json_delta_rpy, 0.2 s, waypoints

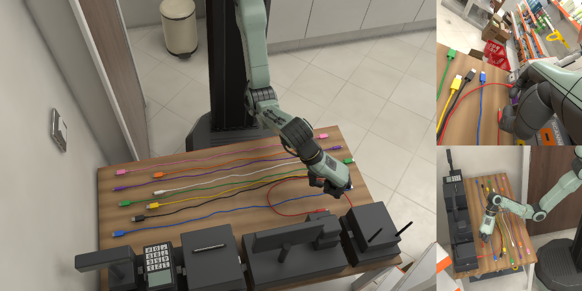R 678 184 87, 16 -2 -99, 38 93 4, 8, tips 22 37 129, 23 77 131, 8 52 89, -14 49 79. Base. Camera 1149 -178 1108, -55 4 -84, 9 100 -2

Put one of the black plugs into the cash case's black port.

{"arm": {"position": {"x": -10.5, "y": 5.2, "z": 4.7}, "rotation": {"roll": 0.7, "pitch": 3.5, "yaw": -8.5}, "thumb": {"thumb_x": 0.0, "thumb_y": 0.1, "thumb_z": 0.1}, "index": {"index_x": -0.1, "index_y": 0.5, "index_z": 0.4}, "middle": {"middle_x": -0.3, "middle_y": 0.2, "middle_z": 0.3}, "ring": {"ring_x": 0.0, "ring_y": 0.0, "ring_z": 0.1}}, "base": {"forward": -0.1, "left": 0.0, "turn_left": 0.0}}
